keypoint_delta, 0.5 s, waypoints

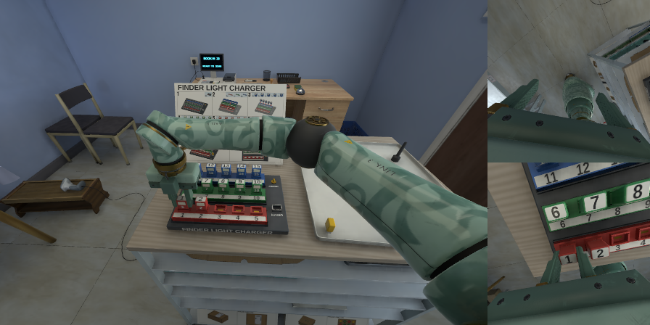R -164 396 327, -1 100 0, 100 1 -5, 29. L -457 238 48, 0 100 0, 75 0 66, 110. Base. Head -21 39. Camera 469, 0 62 78, 100 0 0

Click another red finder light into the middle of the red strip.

R499500500491499499511499498 L501500500 B500500500
